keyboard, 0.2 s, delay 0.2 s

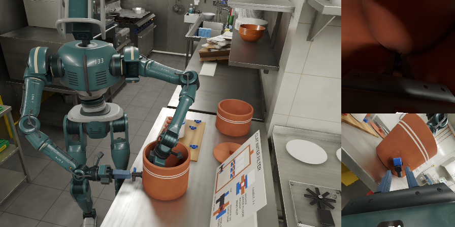R -155 872 918, 100 0 -1, 0 -88 -47, 36. L -54 859 917, -37 93 2, -1 1 -100, 19. Base. Camera 919, 2 51 86, 100 -4 0

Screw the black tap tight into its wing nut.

R> d1 k24 L> x19
